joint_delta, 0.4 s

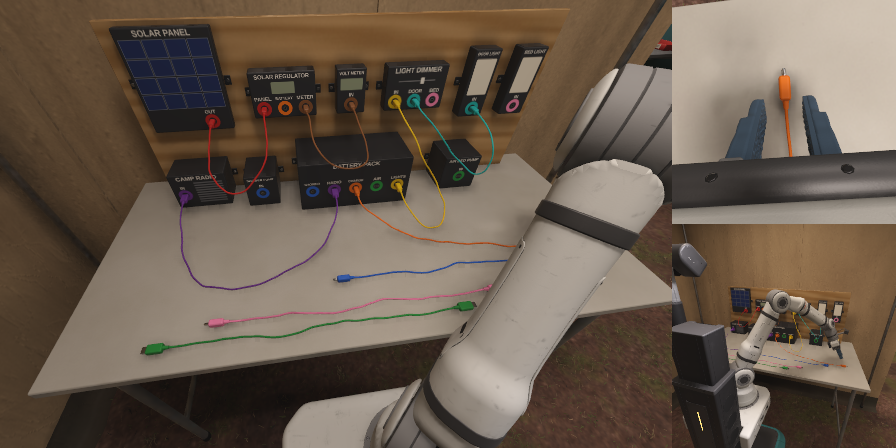R joints 48 24 97 -32 41 64, 414 -508 81, -2 -49 -87, -100 3 1, 31. Torso joints 274. Base. Head -8 44. Camera 5 138 550, 71 -10 -70, -14 -99 0

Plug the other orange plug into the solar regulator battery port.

R511539493480471522500 B500500500
